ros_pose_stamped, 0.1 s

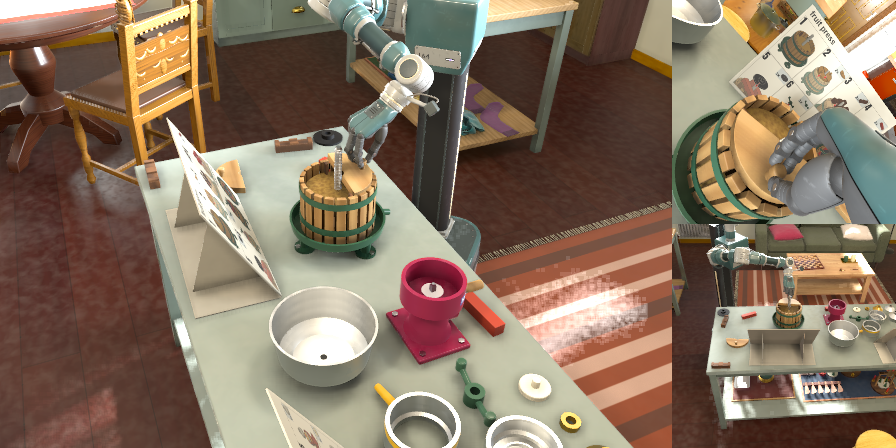R 648 -18 220, 0 -14 -99, 80 -59 8, 8, tips 15 35 124, 24 58 126, 6 58 125, -10 43 56, -22 42 51. Base. Camera 1844 407 980, -74 -30 -60, -39 92 1
pose: {position: {x: 0.6475, y: -0.0179, z: 0.2196}, orientation: {x: 0.891, y: 0.449, z: -0.034, w: 0.064}}
gripper: {position: 0.0083}
thumb: {thumb_x: 0.0149, thumb_y: 0.0346, thumb_z: 0.1239}
index: {index_x: 0.0238, index_y: 0.0580, index_z: 0.1258}
middle: {middle_x: 0.0061, middle_y: 0.0578, middle_z: 0.1251}
ring: {ring_x: -0.0096, ring_y: 0.0428, ring_z: 0.0557}
little: {little_x: -0.0218, little_y: 0.0420, little_z: 0.0508}
base: {forward: 0.0000, left: 0.0000, turn_left: 0.000}

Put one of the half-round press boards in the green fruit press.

pose: {position: {x: 0.6488, y: -0.0161, z: 0.2170}, orientation: {x: 0.898, y: 0.433, z: -0.035, w: 0.064}}
gripper: {position: 0.0000}
thumb: {thumb_x: 0.0179, thumb_y: 0.0525, thumb_z: 0.1171}
index: {index_x: 0.0213, index_y: 0.0460, index_z: 0.1211}
middle: {middle_x: 0.0059, middle_y: 0.0494, middle_z: 0.1210}
ring: {ring_x: -0.0097, ring_y: 0.0430, ring_z: 0.0556}
little: {little_x: -0.0212, little_y: 0.0412, little_z: 0.0513}
base: {forward: 0.0000, left: 0.0000, turn_left: -0.001}
